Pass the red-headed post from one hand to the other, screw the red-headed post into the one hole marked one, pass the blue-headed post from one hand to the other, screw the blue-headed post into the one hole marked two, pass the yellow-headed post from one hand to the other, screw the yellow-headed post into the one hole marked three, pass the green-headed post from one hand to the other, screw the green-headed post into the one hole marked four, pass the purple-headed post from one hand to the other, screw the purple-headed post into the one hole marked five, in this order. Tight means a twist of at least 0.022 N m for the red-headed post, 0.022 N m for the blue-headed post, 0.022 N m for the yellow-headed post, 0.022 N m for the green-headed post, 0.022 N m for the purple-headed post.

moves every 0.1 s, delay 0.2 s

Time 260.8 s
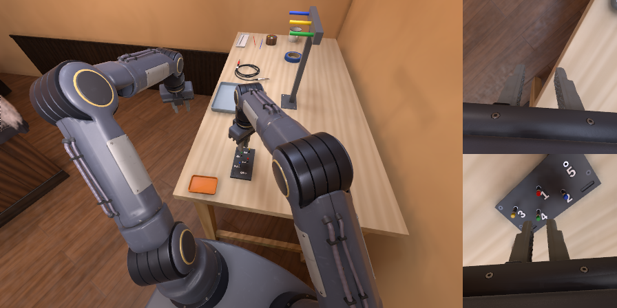C552 R507638368496600505431501428016e525560292 L446626408495597525598500522036e433548319

R503492490506482502500
R503492490506482502500
R503492490506482502500
R503492491507482501500
R503491491507482501500
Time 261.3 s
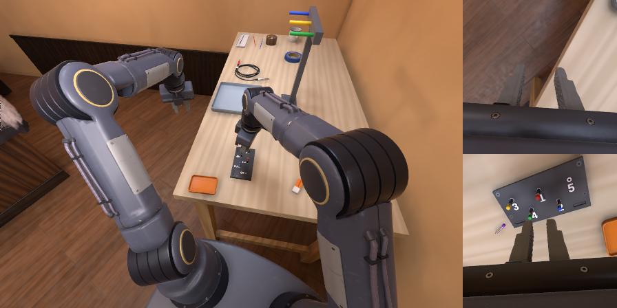C552 R508635363489599513459507409016e532551285 L446626408495597525598500521036e433548319

R502491490507482501500 L511501496
R503492490507483500500 L529505492
R503492490507483500500 L543508488
R503492490508483500500 L548509486
R503492490508482500500 L551510485
